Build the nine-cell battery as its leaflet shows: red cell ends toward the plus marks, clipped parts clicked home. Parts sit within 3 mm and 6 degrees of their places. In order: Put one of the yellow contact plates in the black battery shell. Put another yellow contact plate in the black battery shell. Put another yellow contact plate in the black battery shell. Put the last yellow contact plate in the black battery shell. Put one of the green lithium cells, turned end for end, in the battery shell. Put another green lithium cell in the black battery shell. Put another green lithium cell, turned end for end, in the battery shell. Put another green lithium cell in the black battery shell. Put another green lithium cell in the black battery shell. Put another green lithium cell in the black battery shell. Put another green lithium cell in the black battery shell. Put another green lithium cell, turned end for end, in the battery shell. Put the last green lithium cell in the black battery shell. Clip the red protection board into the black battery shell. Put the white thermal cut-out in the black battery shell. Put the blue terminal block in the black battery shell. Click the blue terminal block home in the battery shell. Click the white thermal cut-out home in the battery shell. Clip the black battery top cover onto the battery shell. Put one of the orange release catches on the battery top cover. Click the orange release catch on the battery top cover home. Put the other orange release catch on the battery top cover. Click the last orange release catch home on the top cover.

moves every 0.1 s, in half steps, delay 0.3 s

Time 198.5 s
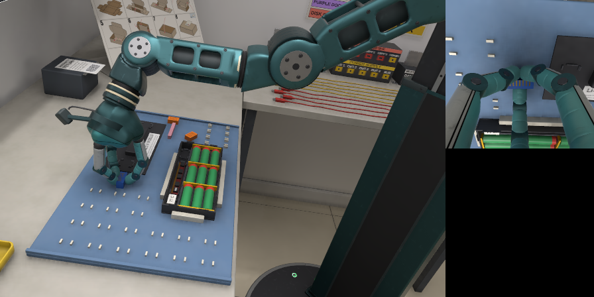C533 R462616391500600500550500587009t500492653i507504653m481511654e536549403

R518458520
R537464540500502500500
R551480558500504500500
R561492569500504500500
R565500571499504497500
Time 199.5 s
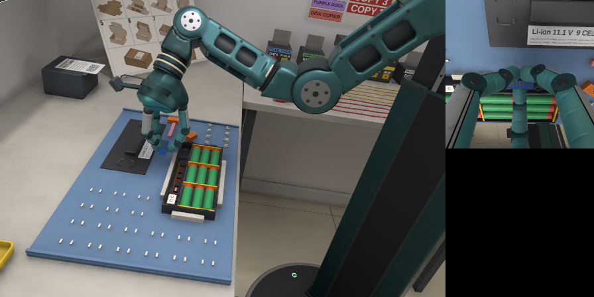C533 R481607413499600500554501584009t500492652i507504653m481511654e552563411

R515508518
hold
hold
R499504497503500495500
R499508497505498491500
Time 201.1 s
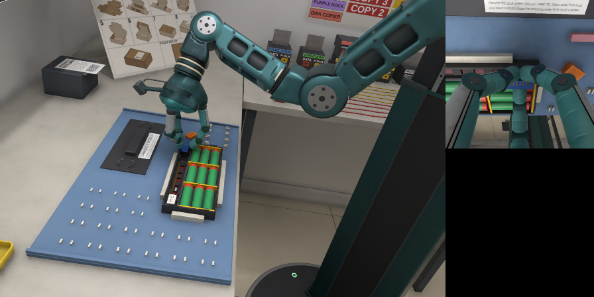C533 R490610422505600502553496585009t500492652i507504653m481511654e558566415

hold
Rt500494499m495503499
Rt500495500i504502500
Rt500498501i501501500m500500499
Rt500500501
hold
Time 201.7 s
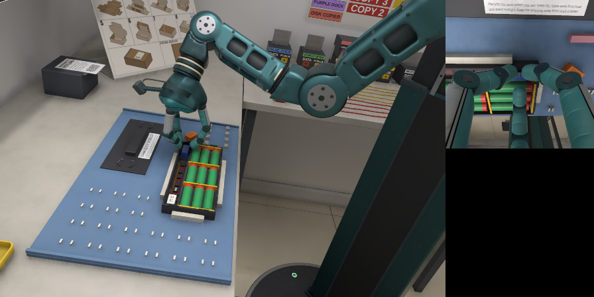C533 R490611422505600502553496585019t500487651i511506652m476514654e558566415

hold
hold
R500490500
R500482500
R500486500
hold
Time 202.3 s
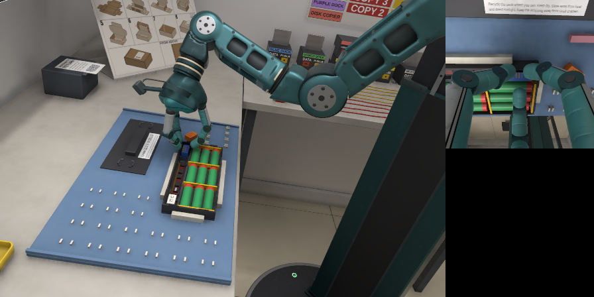C533 R490610422505600502553495585021t500486652i512507652m476514653e558566415

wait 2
Rt500506500i495497500m493504500
Rm489506502
Rm489506502
Rm489506502
Rm489506501
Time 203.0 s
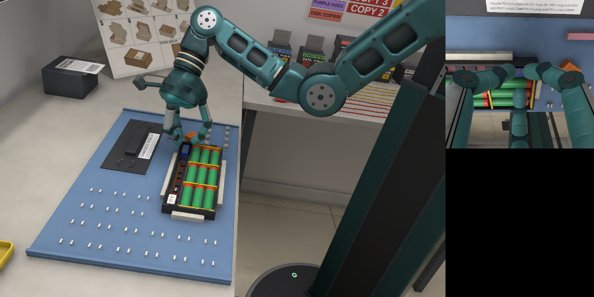C533 R490608422505600502553496585021t500486652i512507653m475514653e557566415

Rm489506501
Rm489507500
Rm489507500
Rm489507499
Rm489507499
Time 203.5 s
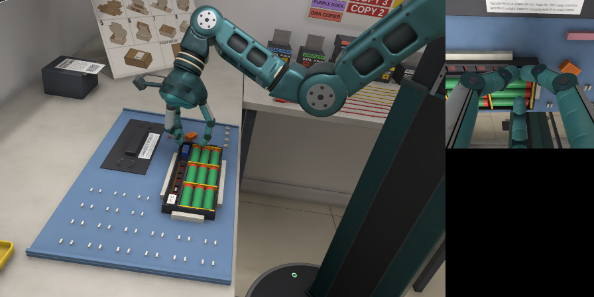C533 R490608422505600502553496585028t500491652i508505653m458524656e557566415

Rm489507498
Rm489507497
R503500499m483510494
R513498501498502503500m485508495
R523500500496504507500m489506496
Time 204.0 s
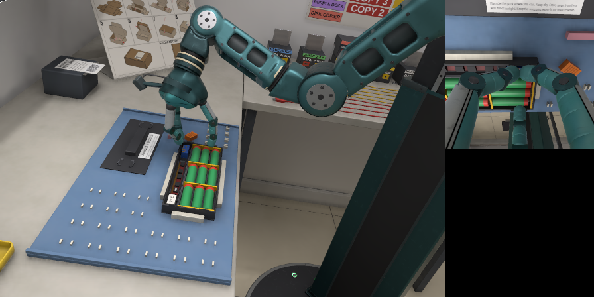C533 R490608422505600502553496585040t500491652i508505653m442534655e557566415

R521512501496502507500m493504498
R509520501m494503498
R503518499499500502500m495503498
R500514500m495503498
R500512500
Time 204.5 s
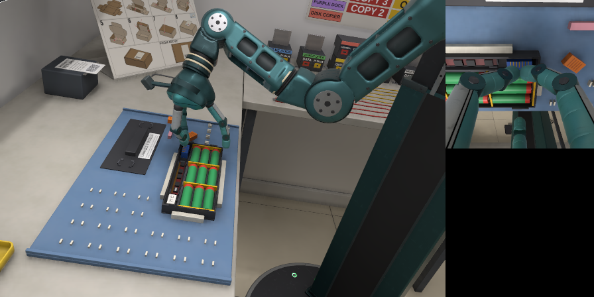C533 R493609422501600500555499584054t500491652i508505653m424544649e562569414

R500512500
R500516500
R500520500t500501501
R500522500
R500524500t500502501i499500501
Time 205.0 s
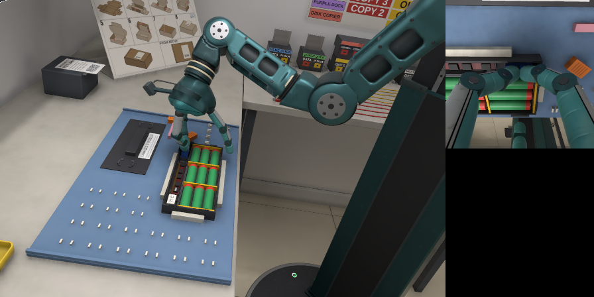C533 R494612422499600500555500584059t500491652i507504652m417548647e563570414

Rt500500502i499499502
Rt500498502
hold
hold
R503512499t500498499i501501499
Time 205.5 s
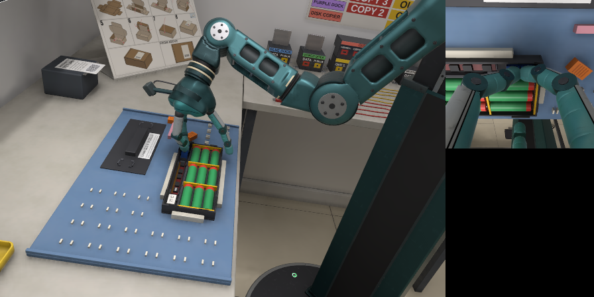C533 R493612422499600500555501584058t500493653i507504652m417548647e563569414

R504498498t500497498i502501498
R503486488i504502499
R500474472t500500499i501501499
R499480446t500501501i500500501
R498494425i498499501
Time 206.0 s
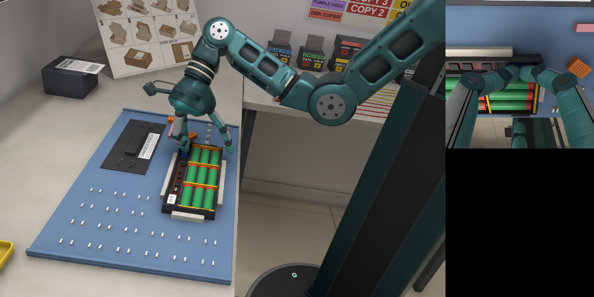C533 R494612422500600500555500584060t500491652i508504652m417548647e563570414

R497500415
R497502410
R496500409
R497500410
R499500416
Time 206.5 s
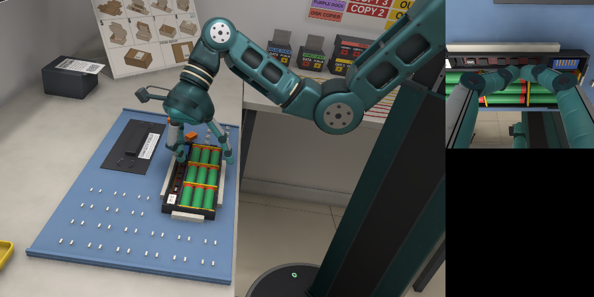C533 R493608406500600500555500584060t500491652i508505653m417548647e564571408

R498502425
R498512448
R500520472
R501520491
R499514497
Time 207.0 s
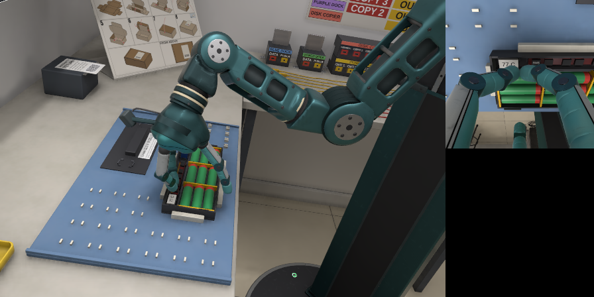C533 R491609381500600500555500584060t500491653i508505653m417548647e564571399

R500512500
R500512500
R502516501t500501500
R502520501
R502524501t500502500
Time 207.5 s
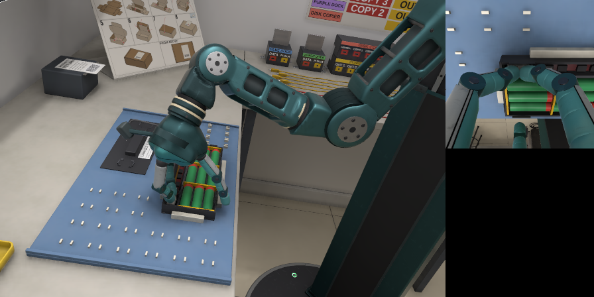C533 R491613379500600500555500584059t500491652i507504652m417548647e564572397

R502524501
R502524501t500501501
Ri500500501
R502524501
hold
R503522502
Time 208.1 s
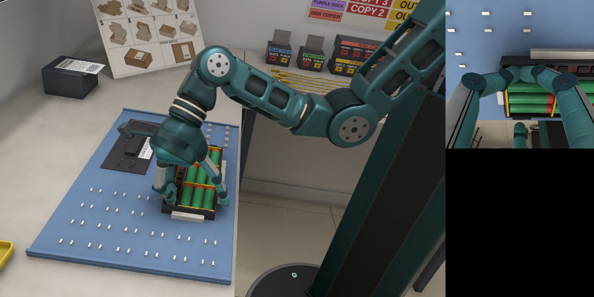C533 R491613379498600499555501584058t500492652i507504652m417548647e565572397

R503510502
R503496502
R502480501t500498500
R502468501t500499499
R502476501
Ri499500499
Rt500501500
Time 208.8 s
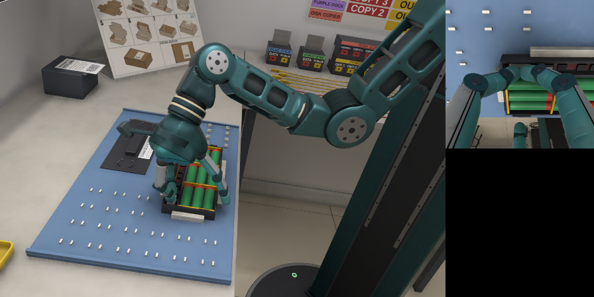C533 R491611379500600500555500584059t500492653i508505653m417548647e564572397

hold
hold
hold
Rt500497501i503502501
Rt500478506i519511506m503498502
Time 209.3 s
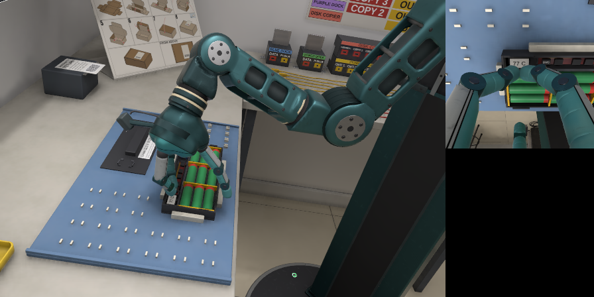C533 R491608379500600500555500584059t500491653i508504653m417548647e564571397

Rt500453506i542524506m507496504
R500500500t500437500i556533500m509495505
Rt500447495i549528494m508495504
hold
Rt500485495
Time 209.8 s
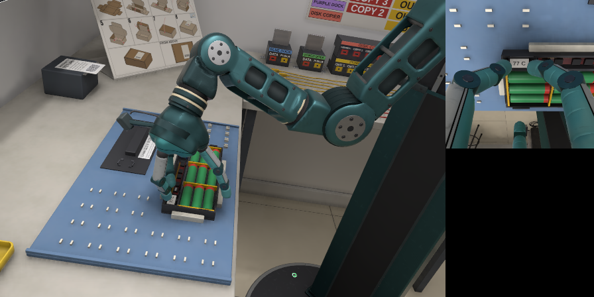C533 R491608379500600500555500584084t500471659i524514658m419547648e563571397

Rt500494498
hold
R495496501500496504500t500509500i497498500m505497501
R479488504499482518500t500514500i492495500m509495501
R462480510499464530500i490494500m511494500
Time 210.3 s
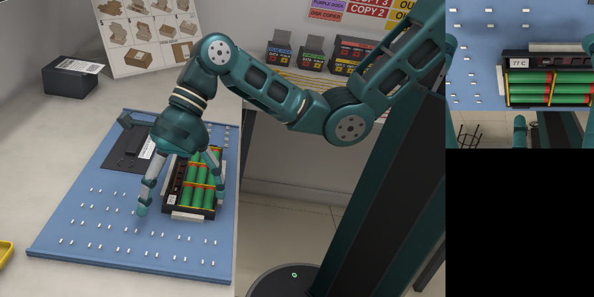C533 R491608379500600500555500584148t500416653i572542653m427542652e563571397

R450474517504446537500t500508500i490494500m510494500
R445474523509434540500t500505500i490494500m509495500
R444476527516430540500t500504500i490494500m510494500
R445478530523428539500t500505500i490494500m510494500
R448478532531428534500t500506500i490494500m510494500
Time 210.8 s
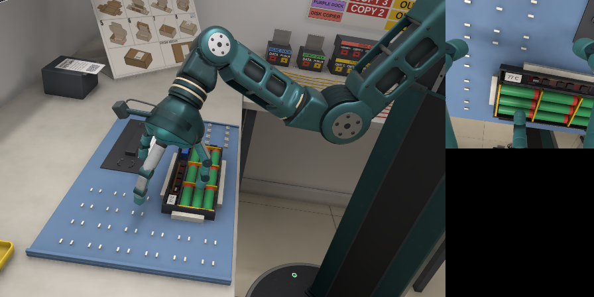C533 R483604381481598498530507595126t500429653i562536653m438536653e562571399

R450480533537428531500t500507500i490494500m510494500
R455482534544430528500t500508500i490494500m510494500
R458486536546432525500t500508500i490494498m510494499
R460486537551434521500t500509500i490494493m510494494
R463488539555434516500t500509500i490494489m510494489
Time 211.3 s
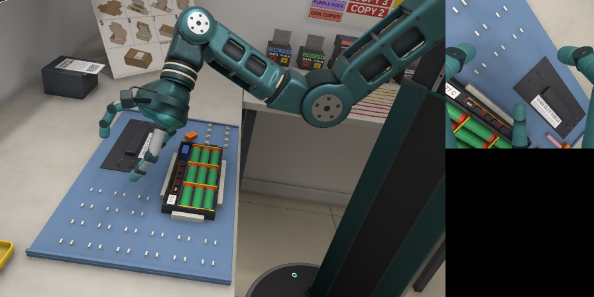C533 R468598390450587497464482592098t500438653i547527653m452528653e553565403

R467492536556436512500t500509499i490494486m510494485
R471496537557436506500t500512494i496498493m504498493
R476496537559436502500t500512490i497498494m503498494
R479498539558438500500t500511488
R483502536559438495500t500508493i498499498m503499498
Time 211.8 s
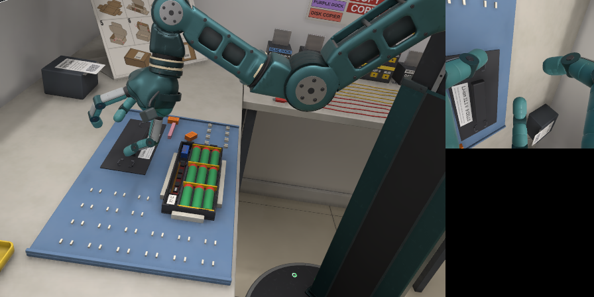C533 R458594401437578500428441536064t500451653i531518642m469518642e544558403

R486504536557436490500t500504501i495497497m505497497
R490508536556434484500t500497503i501500500m500500499
R495510536553434480500t500500497m499501500
R498512534548432477500
R502514532543432474500t500503494
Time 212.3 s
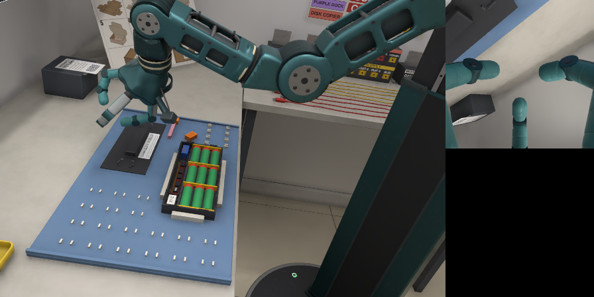C533 R453595412439579504428447456047t500467641i527516636m473516637e539553401

R506516534541430471500
R509518531534428467500
R513522529526428464500
R517528526520428463500
R522534522513430459500
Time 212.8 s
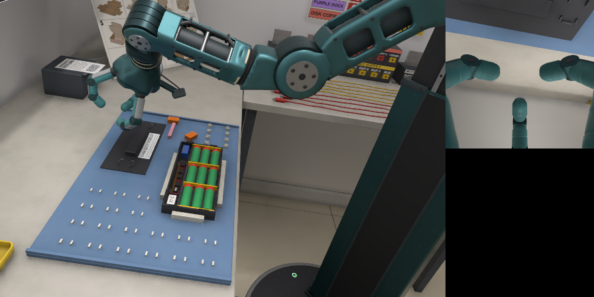C533 R453598422457590506468491406048t500468637i528516636m472516636e538552400

R524536519506440459500
R522540511499458469500
R517536503498476480500
R510520499499488490500
hold
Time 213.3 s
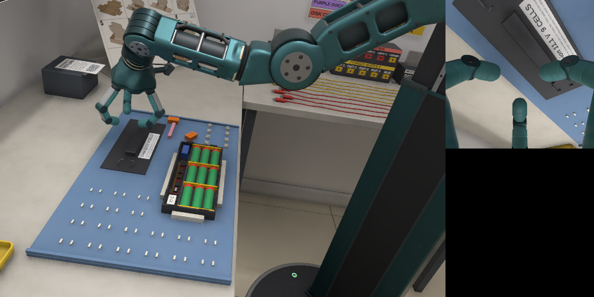C533 R459607428491600502533505406048t500468637i528516636m472516636e536549405

hold
R498508499
R498520499
R501526498
R499528497
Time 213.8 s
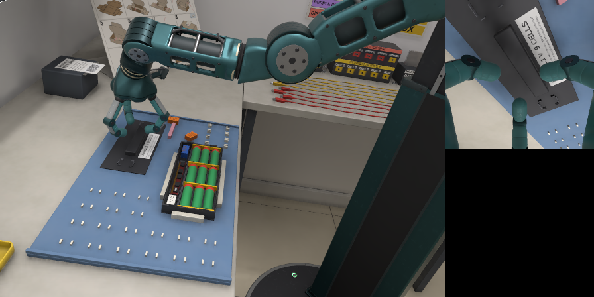C533 R462612428500600500544500410048t500468637i528516636m472516636e535548406

R499526497
R500520500
R500512500
hold
hold
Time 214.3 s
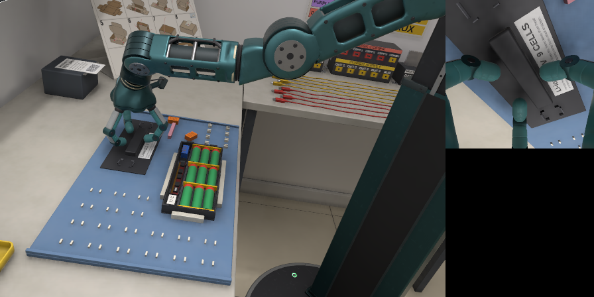C533 R462618428500600500544500410048t500468637i528516636m472516636e533546406

hold
Rt500504500i495497500m504498500
hold
Rm504497500
Rt500504500i496498500m504497500
Rt500505500i496498500m504498500
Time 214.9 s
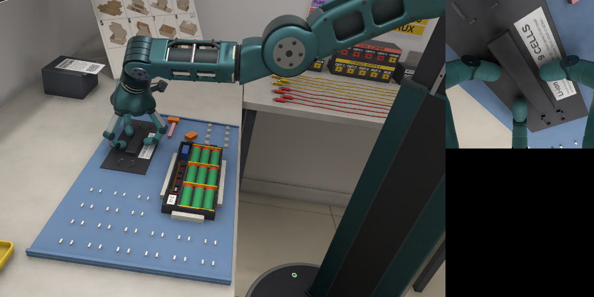C533 R462620428500600500544500410047t500468637i528516636m473516636e533545406

Ri496498500m504498500
Rt500504500i500500499m504497500
Rm500500499
Rt500504499i500500499m499500499
Rt500504499
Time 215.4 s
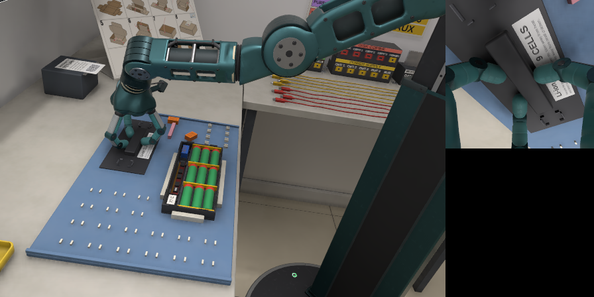C533 R462620428500600500544500410033t500475637i522513637m479512637e533545406

Rt500504499i499500500
Rt500504499
Rt500500498i497498498m502499499
Rt500503497i493496496m506496497
Rt500505496i489494494m510494495
Rt500507496i489494494m509495495
hold
Ri489493494m506496496
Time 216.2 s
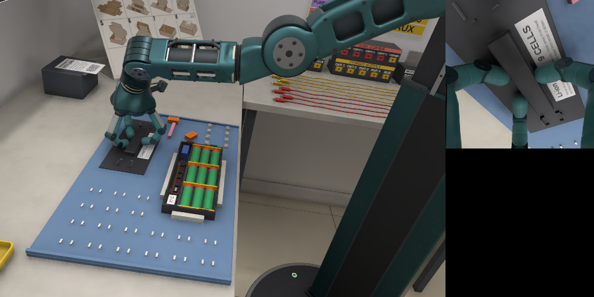C533 R462620428500600500544500410031t500479636i523513636m480512635e533545406

Rm506497497
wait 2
R500476500
R504452498
R520442486
R542446472500500500500
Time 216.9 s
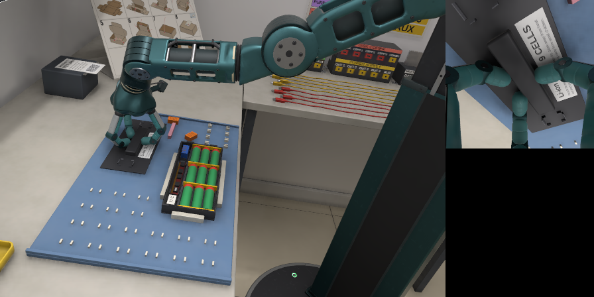C533 R462620428500600500544500410027t500480636i523513636m483510635e533545406

R564466454
R580488443
R588500438
R588502438
R585504439
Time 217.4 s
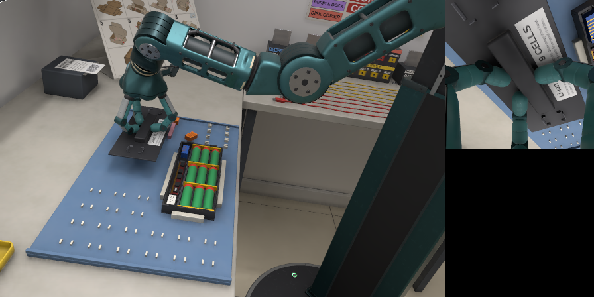C533 R470607422499600500544500410027t500480636i523513636m483510635e543557403

R578504444499498497500t500505497i489492494m506497496
R564508454i489492494m506498496
R547510467i489492494m506498496
R524508484i489492494m506498496
R508504495i489492494m506498496
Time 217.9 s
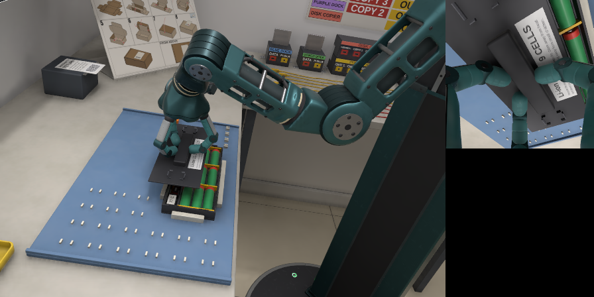C533 R492607405499600500545501411027t500481636i523513636m483510635e563571395

Ri489492494m506498496
Ri489492494m506498496
Ri489492494m506498496
R497506501499500502500i489492494m506498496
R496512500500500504500i489492493m506498496
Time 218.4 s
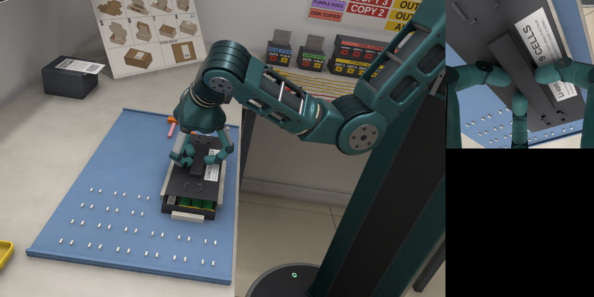C533 R499609401500600500545500411027t500481636i523513636m483510635e568573394

R497516501i489492493m506498496
R500516500i489492494m506498497
R500518500i489491494m506498497
R500518500i489491494m506498497
Ri489491493m506498496
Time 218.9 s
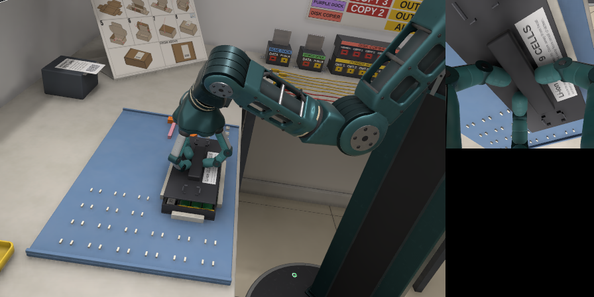C533 R498611401498600500545501411027t500481636i523513636m483510635e569573394

R500502500i489491493m506499496
Ri489491493m506499496
Ri489491494m506499497
R500502500t500506496i486489490m508497495
R500506500t500512493i480486485m515494490
R500512500t500513492i478485483m516493488
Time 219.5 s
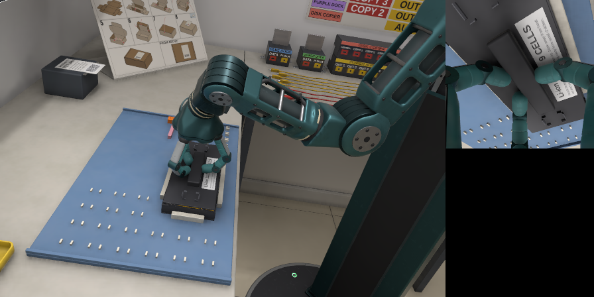C533 R498614401498600500545501411027t500481636i523513636m483510635e570574395

R500518500i477484482m516493488
R503522499i478485484m515494489
R503524499t500511492i477487487m514492489
R503524499
hold
hold
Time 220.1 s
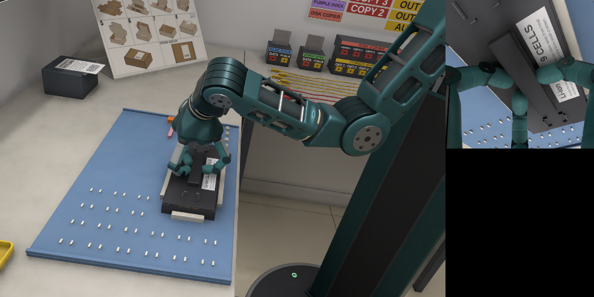C533 R498615401498600500545501411025t500483634i525514634m485509633e570574395

R503512499t500510493m513492491
R503502499t500504498i482490494m507496497
R503502499t500492503i495497503m494503505
R503502499t500482507i505503507m484509509
Rt500481507i507504507m481511509
R501504498t500483505i510506507m483510506
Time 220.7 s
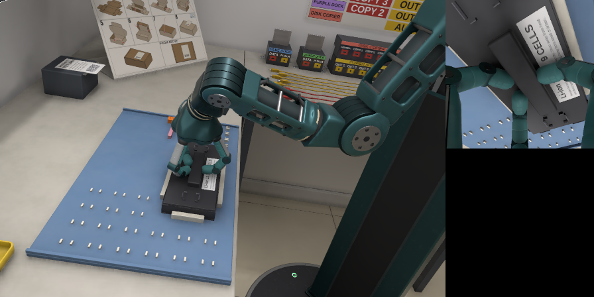C533 R498615401499600500545500411024t500484634i525514634m486508633e569574395

R500500500500498500500t500487503i510506506m487508504
R500492500t500490502i510506505m490506503
R500482500t500496500i510506504m493504502
R503474499t500503500m501500500
R503480499t500505500i499500499m504497499
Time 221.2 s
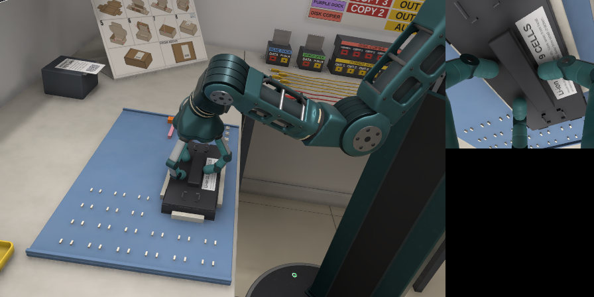C533 R498614401498600500545501411054t500463641i528516640m469518641e570574395

Ri495497498m505497499
Rm504498499
hold
R500498500
R500482500
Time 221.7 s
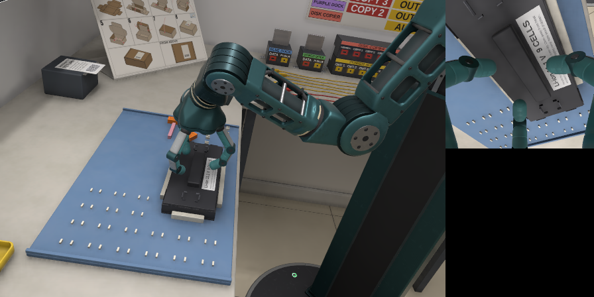C533 R498609401498600500546501411061t500463642i535520643m466519642e569573394

R500470500
R500478500
hold
hold
Rt500502504i497498502m503498502
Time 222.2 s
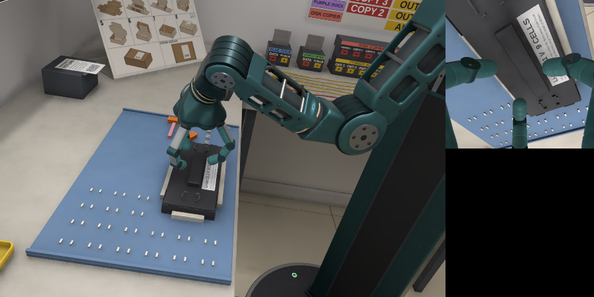C533 R498606401498600500546501411057t500463642i532518642m468518642e568573394

hold
hold
Rt500502503i497498501m503498501
Rt500502503i497498501m503498501
Rt500502503
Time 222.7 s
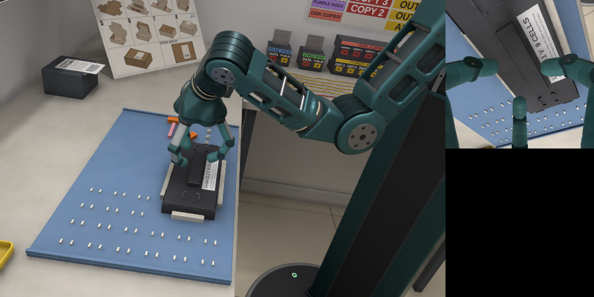C533 R498605401498600500546501411052t500465645i530517644m470517643e567573394

Rt500502503i497498501m503498501
Rt500502503i497498501m503498501
Rt500502503
Rt500502503i498499501m503498501
Ri499500501m503498501
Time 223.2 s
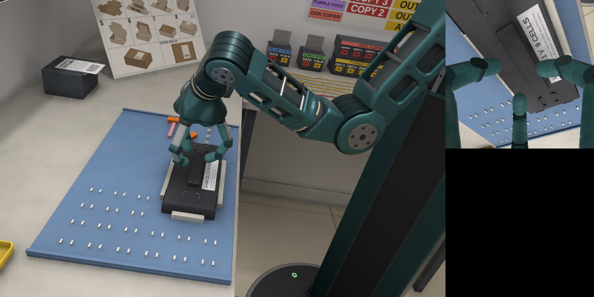C533 R498605401498600500546501411045t500468650i526515645m474515645e567573394

Rt500503502i500500502
R501500503500502500500t500508500i502501502m504497501
R496500519500508500500t500509500i502501503m505497502
R494500538500514500500t500510499i503501502
R491498555500522500500i503501502m505497501
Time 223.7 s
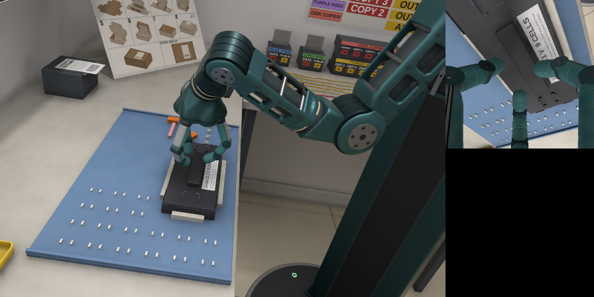C533 R498605401498600500546501411039t500470653i524514647m478513646e567573394

R488498567498526499500i503502502m505497501
R487498576499530497500i503502502m505497501
R489500582501532498500i503501502
R488500583501532498500m501499502
R487500581501532498500m499500502
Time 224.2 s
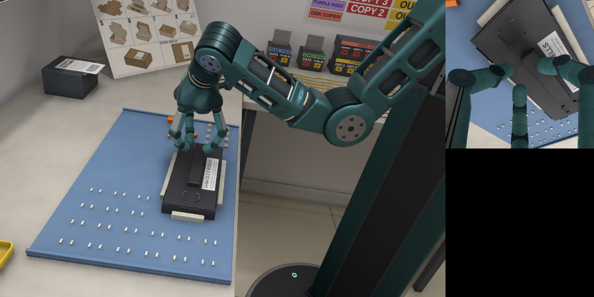C533 R496605414499600499529500404029t500482653i528516651m485509649e564571398

R487498576500530500500
R489498570502528501500m498501502
R491498558503522499500
R493500543501516498500
R496500523500510500500
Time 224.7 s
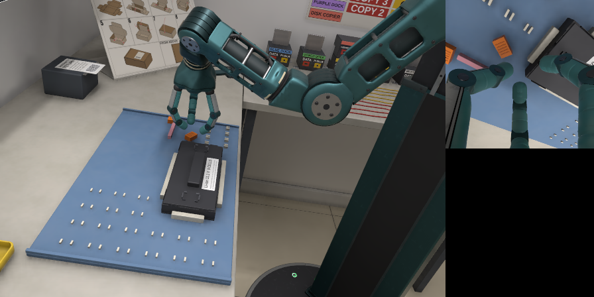C533 R493605436500600499499499400029t500482653i530518652m486508651e556567407

hold
hold
hold
hold
R500508500
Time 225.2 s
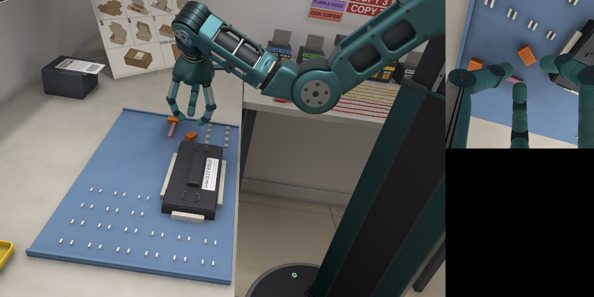C533 R492605444500600500488500401031t500482653i530518652m484509652e552563411

R500518500
R501526498
R501530498
R500532500
R498532499
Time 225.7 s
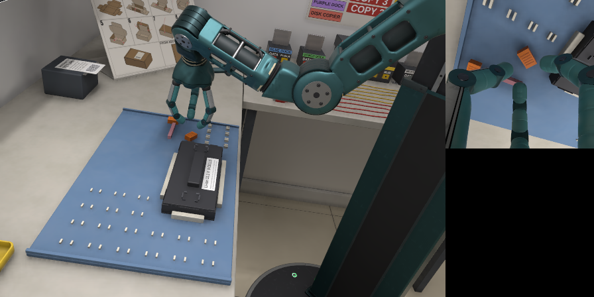C533 R492608444500600500488500401031t500482653i530518652m484509652e553564411

R498526499
R500520500502498501500
hold
R501504498500500500500
hold
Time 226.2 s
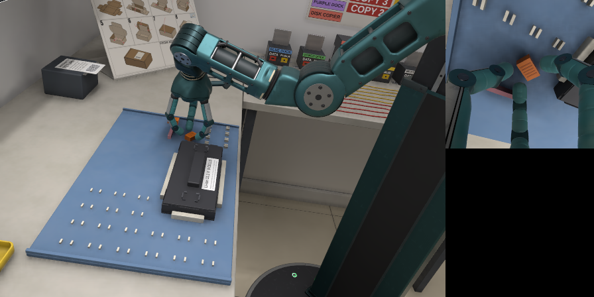C533 R492615444500600500488500401031t500482653i530518652m484509652e554564411

hold
Rt500506501i494497501m505497501
Ri495497501m505497500
Rt500507500i495497501m505497500
Rt500506499i493496500m506497499
Rt500505498i493496499
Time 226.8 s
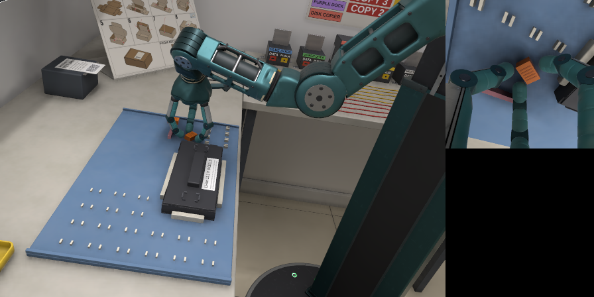C533 R492617444500600500489500401026t500485653i528516653m486508653e554565411

Rt500503499
Rt500503499i492495498
Rt500503499i491495497m504498499
Rt500504498m505497498
Rt500505498i490494496m506496498
